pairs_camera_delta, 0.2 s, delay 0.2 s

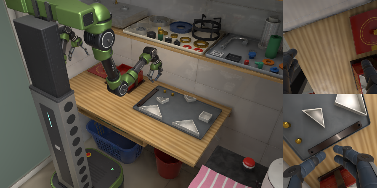R 91 -105 1881, -12 84 53, -84 19 -50, 15, tips 0 -17 145, 12 15 147, -12 16 147. L -489 -298 2019, 1 81 59, 86 -31 41, 126, tips 0 75 145, 12 -74 147, -12 -74 147. Base. Camera 1183, -1 -81 -59

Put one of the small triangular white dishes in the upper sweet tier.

R: position x=+143 y=+46 z=+4 rotation rx=+0.3 ry=+9.8 rz=+4.9 grip=+1 thumb thumb_x=+0 thumb_y=+0 thumb_z=+0 index index_x=+0 index_y=+0 index_z=+0 middle middle_x=+0 middle_y=+0 middle_z=+0 | L: position x=+0 y=+0 z=+0 | base forward=+0 left=+0 turn_left=+0.0
